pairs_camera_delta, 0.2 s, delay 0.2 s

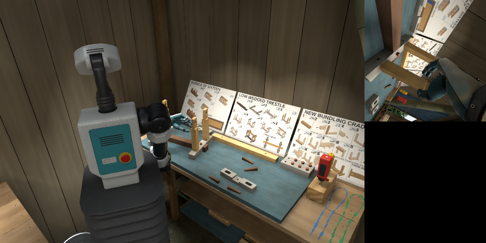R 44 40 1549, 84 41 -37, 52 -40 75, 45, tips 15 17 124, 24 76 126, 6 76 125, -10 40 66, -22 39 59. Base. Camera 960, -7 -88 -47

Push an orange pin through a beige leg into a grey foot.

position x=-33 y=-16 z=+15 grip=-1 thumb thumb_x=+0 thumb_y=-1 thumb_z=+0 index index_x=+0 index_y=+1 index_z=+0 middle middle_x=+0 middle_y=+0 middle_z=+0 little little_x=+0 little_y=-1 little_z=+0 | base forward=+0 left=+0 turn_left=+0.0
